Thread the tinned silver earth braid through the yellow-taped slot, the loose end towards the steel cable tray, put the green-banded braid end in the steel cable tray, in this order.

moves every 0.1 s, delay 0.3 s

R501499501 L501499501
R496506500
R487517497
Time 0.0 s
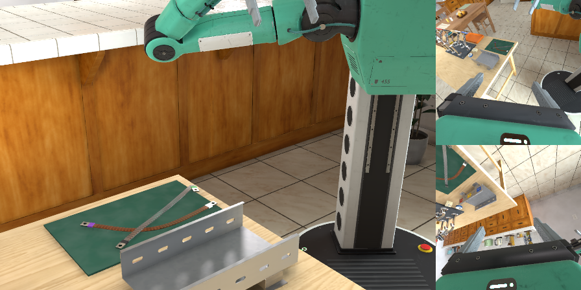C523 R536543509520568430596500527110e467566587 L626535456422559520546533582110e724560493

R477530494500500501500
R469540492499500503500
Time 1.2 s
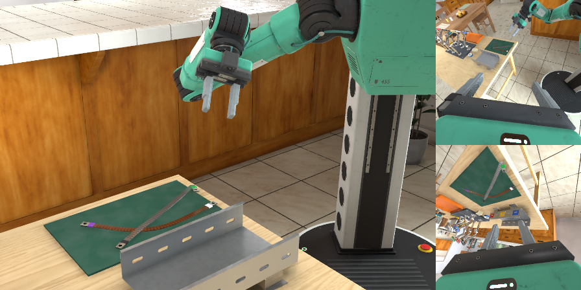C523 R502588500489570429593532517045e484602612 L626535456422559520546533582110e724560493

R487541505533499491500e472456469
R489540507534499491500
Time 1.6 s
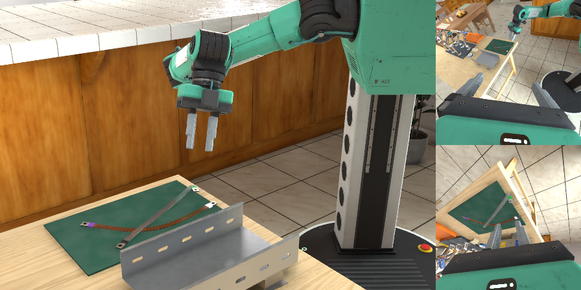C523 R492609501489589457593525526032e478592609 L626535456422559520546533582110e724560493

R499517504510500497500
R500509502
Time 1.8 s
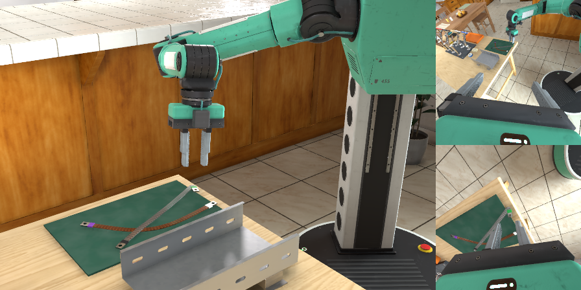C523 R489618502495598481594510532032e472581601 L626535456422559520546533582110e724560493

R500503501500500500500
hold
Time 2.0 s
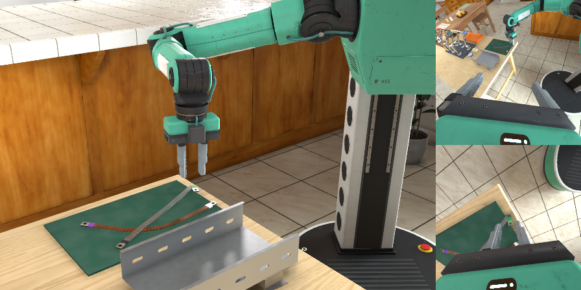C523 R488625503500600499594501533032e469574596 L626535456422559520546533582110e724560493

R501499501
hold
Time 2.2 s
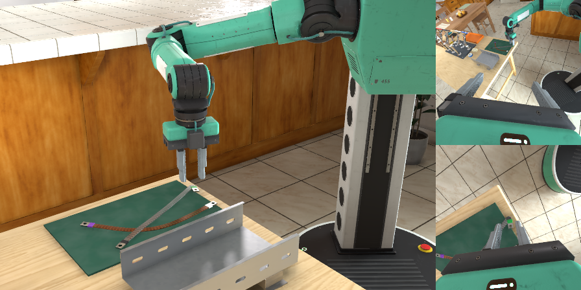C523 R488627503500600500594500533032e469573594 L626535456422559520546533582110e724560493

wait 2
R501498501
R501497502
hold
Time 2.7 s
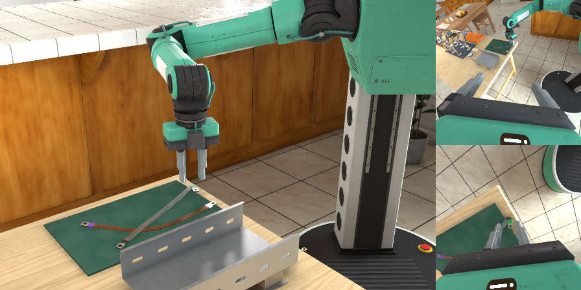C523 R488627503500600500594500533032e469573595 L626535456422559520546533582110e724560493

hold
R502499500500500500493
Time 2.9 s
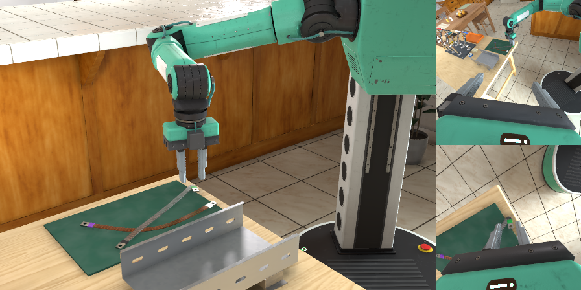C523 R488627503500600500594500533032e469573595 L626535456422559520546533582110e724560493

R505503495499500502500
R507507490499500504488
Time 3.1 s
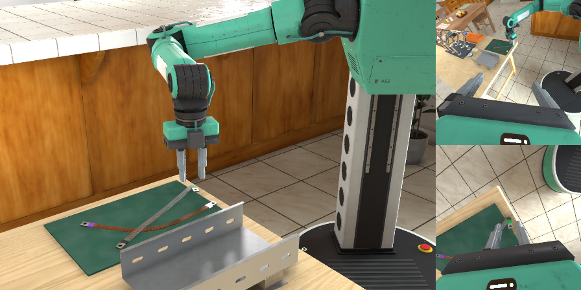C523 R488627503500600500594500533032e469573595 L626535456422559520546533582110e724560493

R507510489499500505500
R506509492498500504500
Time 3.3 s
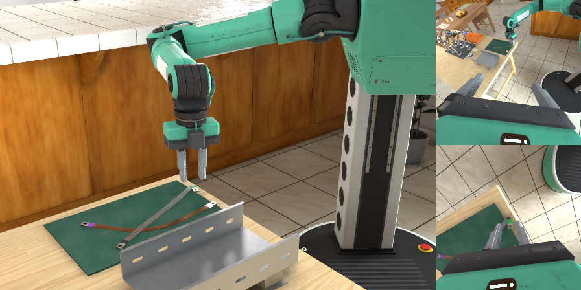C523 R488627503500600500594500533024e469573595 L626535456422559520546533582110e724560493

R504508497
R502506500
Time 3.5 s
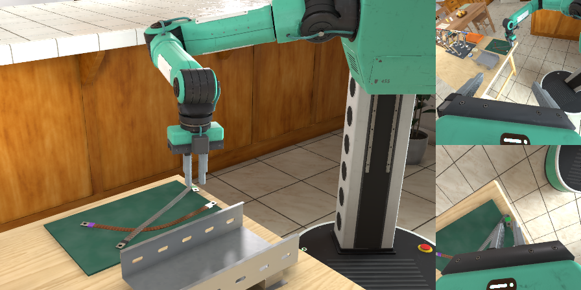C523 R490629500496600499594504533020e468569592 L626535456422559520546533582110e724560493

R501503501500500500500
hold
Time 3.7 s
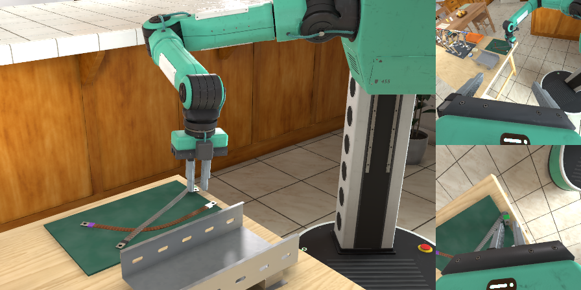C523 R491632499494600498594507533020e467565589 L626535456422559520546533582110e724560493

hold
R501500501500500500490
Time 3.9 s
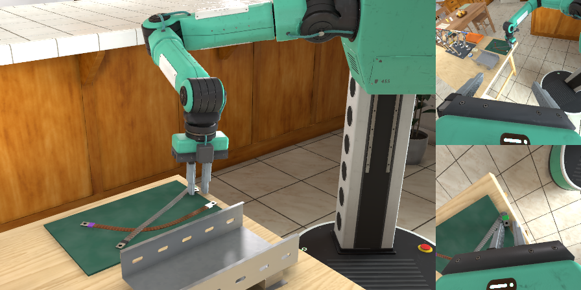C523 R491633499494600498594507533020e467564588 L626535456422559520546533582110e724560493

hold
hold
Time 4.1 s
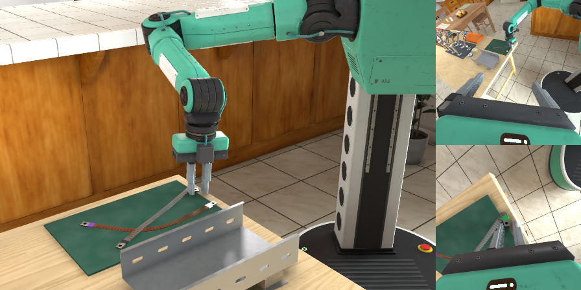C523 R491633499493600498594507533020e467564588 L626535456422559520546533582110e724560493

R501500502
hold
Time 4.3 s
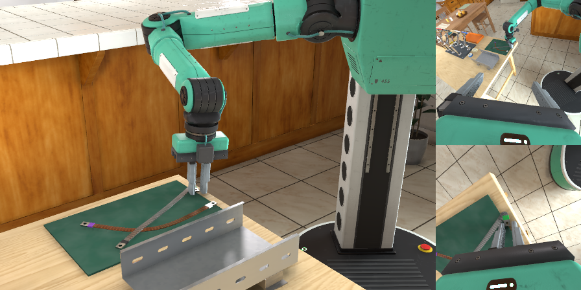C523 R491633498493600498594507533013e467564588 L626535456422559520546533582110e724560493

R501500502500500500497
R501500502500500500497
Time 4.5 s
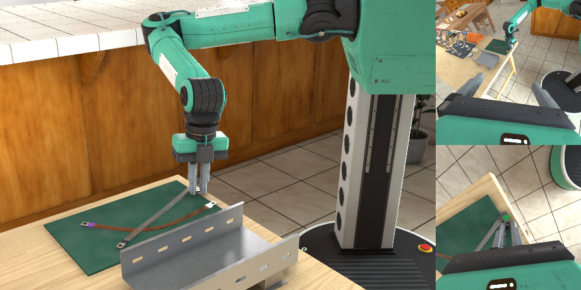C523 R491633498493600498594507533013e467563587 L626535456422559520546533582110e724560493

R501500502500500500497
R501500502500500500497
R502499501500500499497
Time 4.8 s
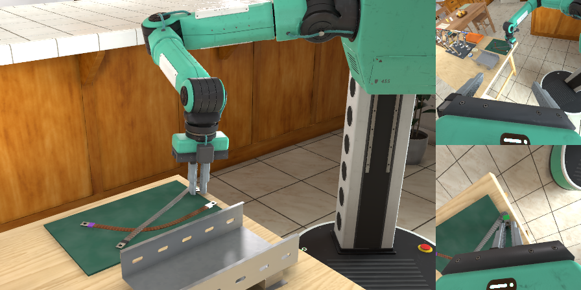C523 R491633498493600498594507533013e467564588 L626535456422559520546533582110e724560493

R504495498500500499497
R506490492500500500497
R510485483500500500497
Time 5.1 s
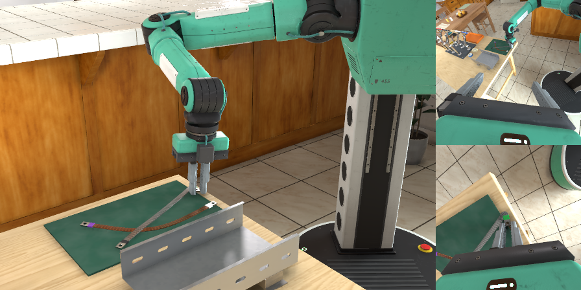C523 R491633498493600498594507533013e467564588 L626535456422559520546533582110e724560493

R513484476501500499497e502430454
R514487471501500498497e509433449
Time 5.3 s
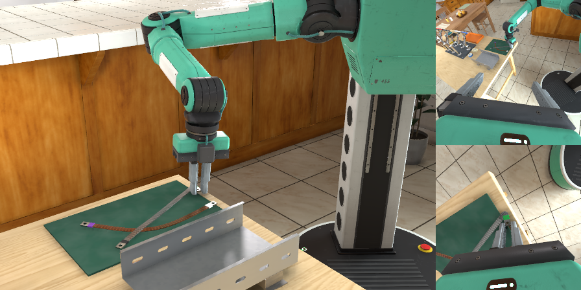C523 R492632497494600498594507533012e467563587 L626535456422559520546533582110e724560493

R515492469501499497497
R513494467500499497497
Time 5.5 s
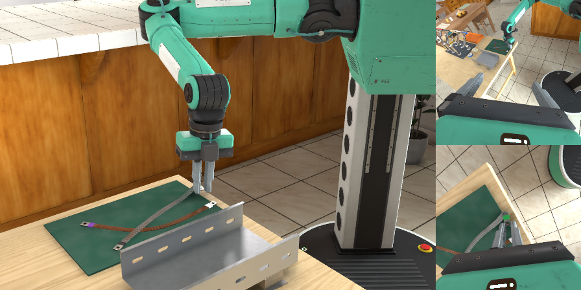C523 R494629493494600498594507533012e466553581 L626535456422559520546533582110e724560493

R512497466500498498497
R508499467500494498497
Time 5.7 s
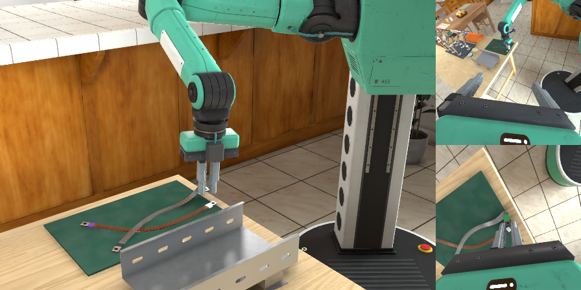C523 R497627486495600499594505533012e468538570 L626535456422559520546533582110e724560493

R502499467500490497497
R492500468500488498497
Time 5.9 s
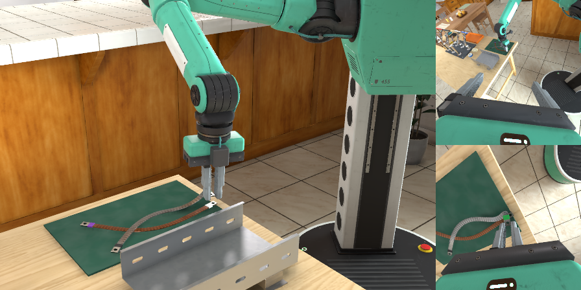C523 R499626479497600500594503534012e472530560 L626535456422559520546533582110e724560493

R484501471500487498497
R479504475500487499497e512502475
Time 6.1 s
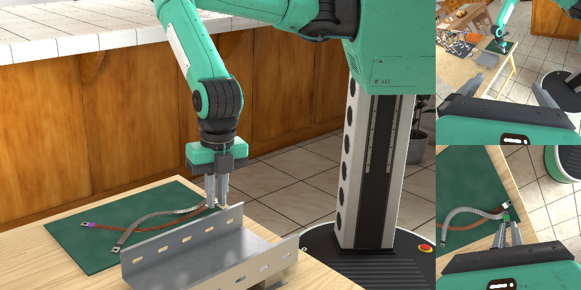C523 R501626471498600500592501539012e476526551 L626535456422559520546533582110e724560493

R477507478499487500497e514499474
R481508483499490500497e513499477
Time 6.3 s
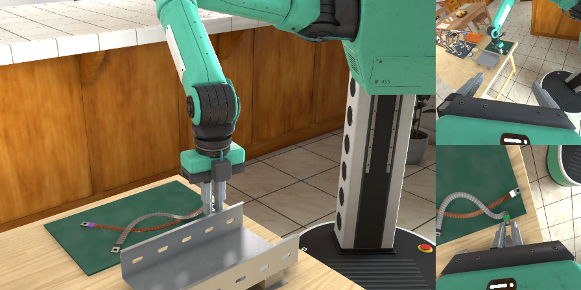C523 R498626464500600501588500547012e478526545 L626535456422559520546533582110e724560493

R487509490500494500497e509503483
R493507495499497501497
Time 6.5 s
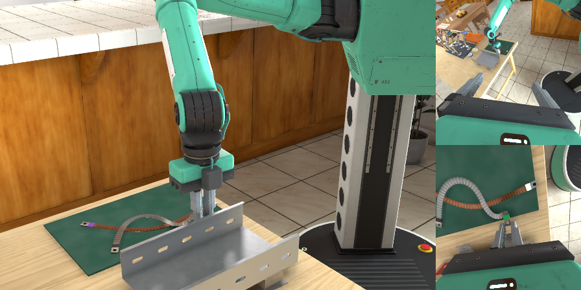C523 R493628459501600501583499556012e481526540 L626535456422559520546533582110e724560493

R496505498499499501497
R498502499500500500497
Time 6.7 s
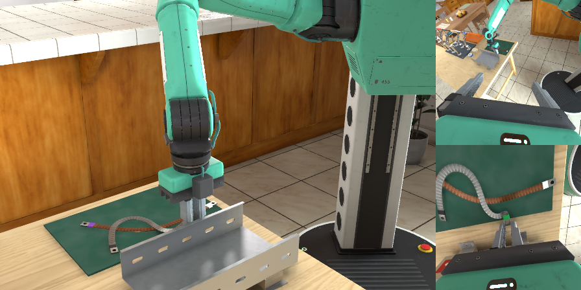C523 R489630455501600501579499561012e483526535 L626535456422559520546533582110e724560493

R500500500500500500500e505499493
Re505497494
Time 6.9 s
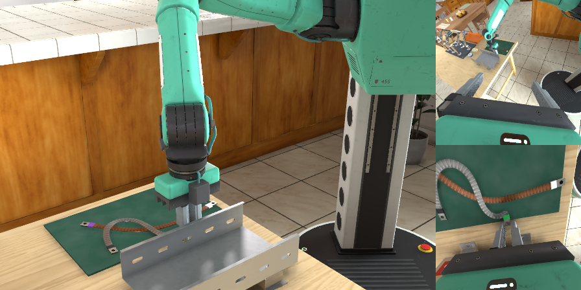C523 R488632454500600500578499563012e484527533 L626535456422559520546533582110e724560493

R500500501
hold
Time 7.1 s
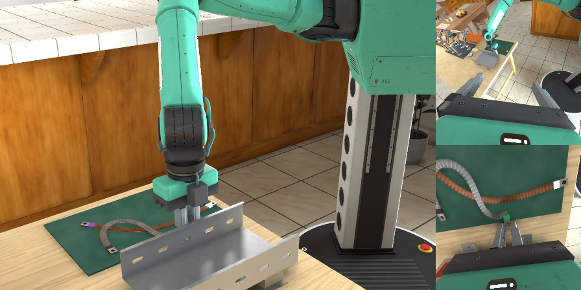C523 R488632454501600501578499562012e485527533 L626535456422559520546533582110e724560493

hold
R500496501500508500500
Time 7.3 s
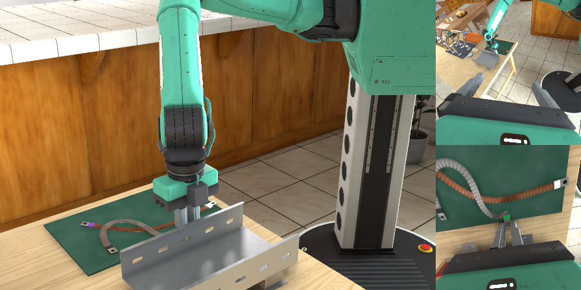C523 R488632454500600500578499563012e485526532 L626535456422559520546533582110e724560493

R499492501500517500500
R499488500500529501500
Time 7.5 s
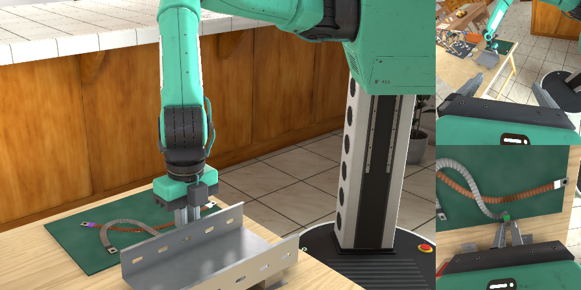C523 R488632454500600500578499563012e485526532 L626535456422559520546533582110e724560493

R499486500500539501500
R499485498500543501500
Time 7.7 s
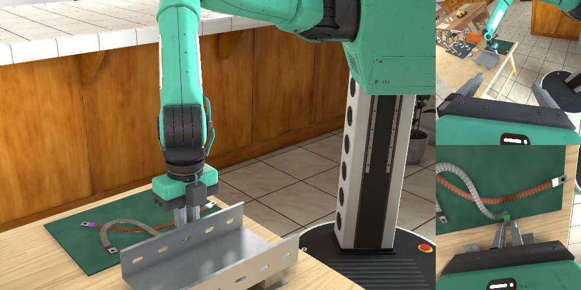C523 R487631454501600500583499556012e486526532 L626535456422559520546533582110e724560493

R497487497500544500500
R496489496500544500500
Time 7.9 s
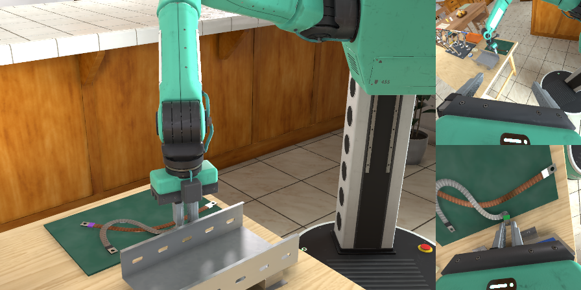C523 R487630454500600500591499541012e486524532 L626535456422559520546533582110e724560493

R495491496501545501500e509495490
R495492495501545501500e510496489
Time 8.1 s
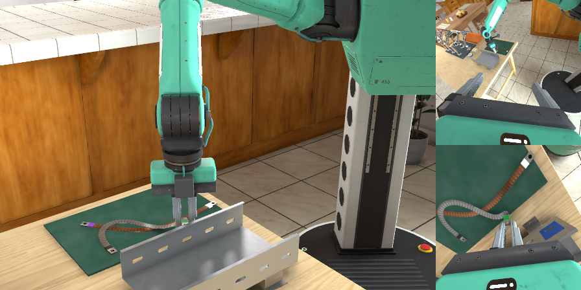C523 R486627453500600500599500510012e488521532 L626535456422559520546533582110e724560493

R495494494500545501500
R494495494500545501500
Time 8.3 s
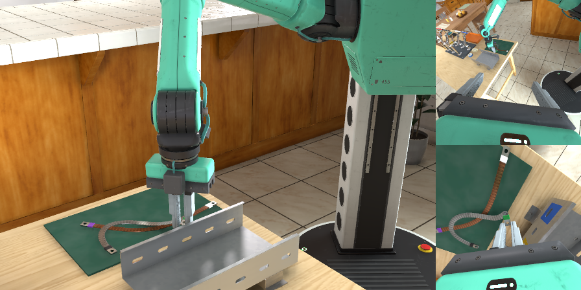C523 R485624452500600500595500469012e490518530 L626535456422559520546533582110e724560493

R495496494500544501500
R496497495500544501500
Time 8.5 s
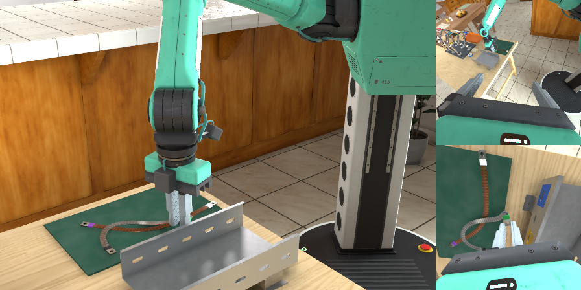C523 R484623451500600501579500439012e491517529 L626535456422559520546533582110e724560493

R496498496500544500500
R496498496500544500500
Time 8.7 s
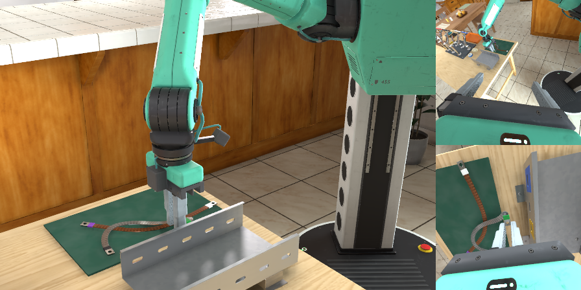C523 R482622449500600500554500416012e494515526 L626535456422559520546533582110e724560493

R497499496500545501500e506504491
R498499497500544501500e503505494
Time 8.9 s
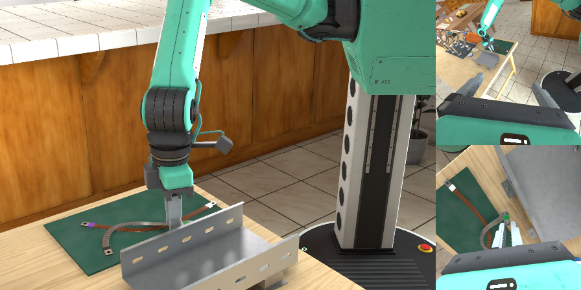C523 R482622448500600500532500405012e497514524 L626535456422559520546533582110e724560493

R498499499500543500500e501506496
R499498499500535500500
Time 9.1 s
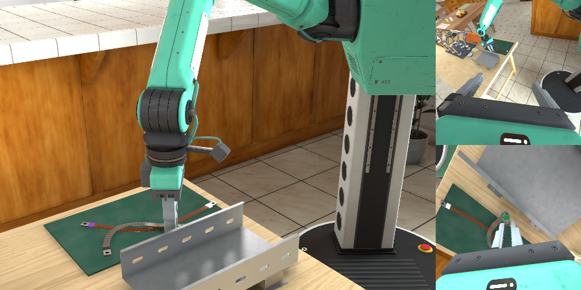C523 R480622447500600500491500400012e499514522 L626535456422559520546533582110e724560493

R500498500500525500500
R501498500500515501500
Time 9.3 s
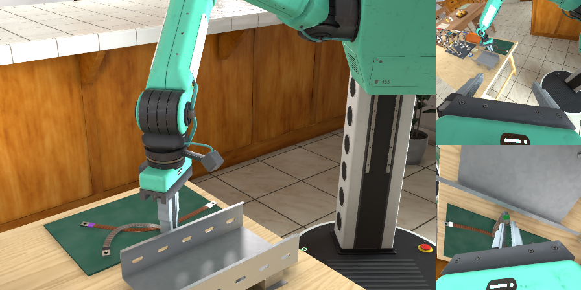C523 R480622446500600500459500409012e499514521 L626535456422559520546533582110e724560493

R501498501500507500500
hold
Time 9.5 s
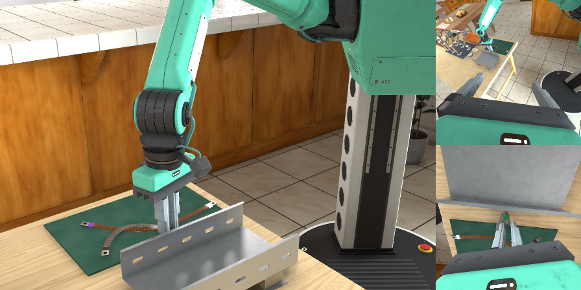C523 R480622446500600500439500421012e500515520 L626535456422559520546533582110e724560493

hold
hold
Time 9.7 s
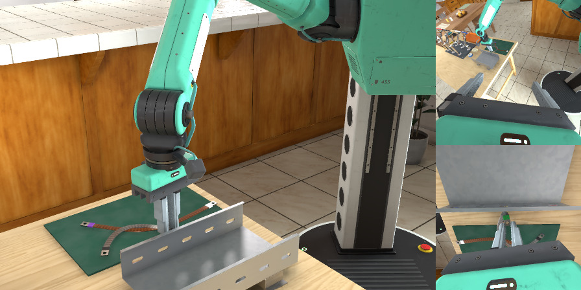C523 R480622445500600500432500427012e501514519 L626535456422559520546533582110e724560493

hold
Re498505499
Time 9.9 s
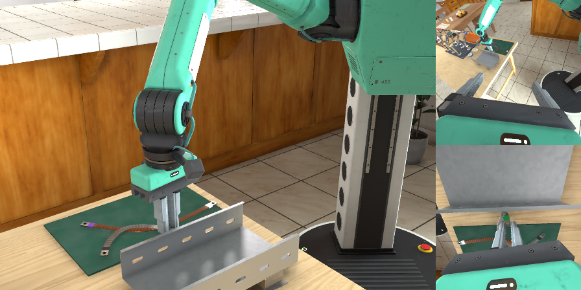C523 R480622445500600500431500428012e501514519 L626535456422559520546533582110e724560493

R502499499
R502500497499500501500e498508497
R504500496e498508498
